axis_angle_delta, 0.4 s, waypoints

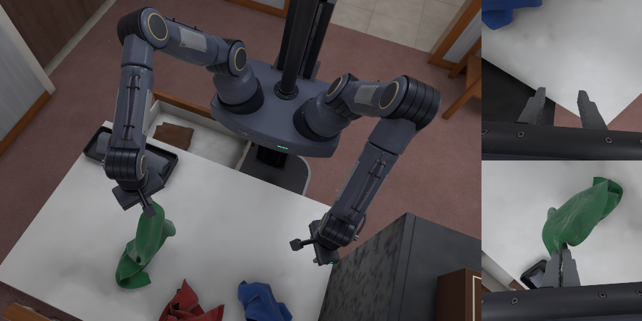R 567 -220 1066, 0 0 -100, 83 -55 0, 3. L 484 255 952, 0 0 -100, -87 -50 0, 44. Base. Camera 800 98 1940, -45 -13 -88, -36 93 5

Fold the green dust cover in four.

right position: -3.9 3.6 6.2; rotation: -0.01 0.00 1.00 11.6; gripper: 0.0
base: 0.0 0.0 0.0
